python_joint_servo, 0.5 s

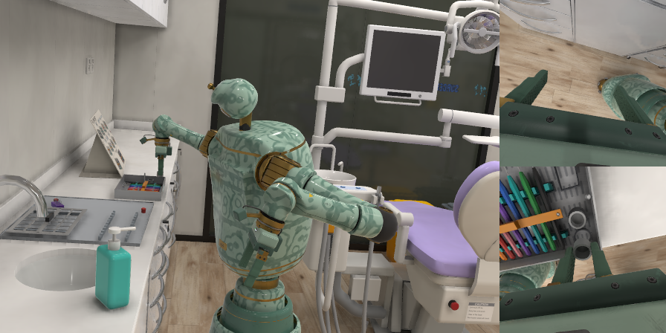R joints 129 126 -93 86 125 -137 32, 142 -719 68, -1 0 -100, -38 -93 0, 27. L joints -53 56 78 139 121 -103 28, 304 445 81, 32 -12 -94, -34 -94 0, 110. Torso joints 233. Base. Camera 924 1568 600, -46 -86 -19, -89 46 9
right.servo_j([2.244, 2.195, -1.615, 1.495, 2.179, -2.398, 0.556])
right.gripper.move(0.027)
left.servo_j([-0.926, 0.970, 1.360, 2.425, 2.113, -1.806, 0.490])
left.gripper.move(0.110)
torso.move(0.233)
base.move(0.000, 0.000, 0.000)

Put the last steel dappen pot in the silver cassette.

right.servo_j([2.311, 2.215, -1.697, 1.486, 2.087, -2.328, 0.492])
right.gripper.move(0.001)
